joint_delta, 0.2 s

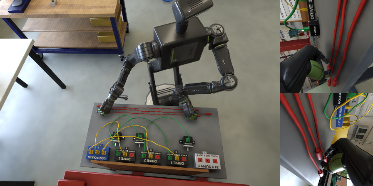R joints -36 14 46 124 -3 -56 -20, 179 -619 12, -24 -73 -64, 95 -31 0, 7, tips 15 32 124, 15 64 126, 6 44 75, -10 40 66, -21 39 59. L joints 74 -1 -117 103 24 -111 68, 407 13 12, 34 69 -64, -89 45 1, 11, tips 12 -28 125, 15 -64 126, 7 -44 74, -10 -40 66, -21 -39 59. Torso joints 456. Base. Camera 718 -380 1137, -47 6 -88, 26 96 -8

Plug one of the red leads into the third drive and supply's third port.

R500501498496503498500493t501505500i501494500m500500500r500500499l500500500 L498503496498499506502489t503499500i501507500r500500500l500500500 B500500500
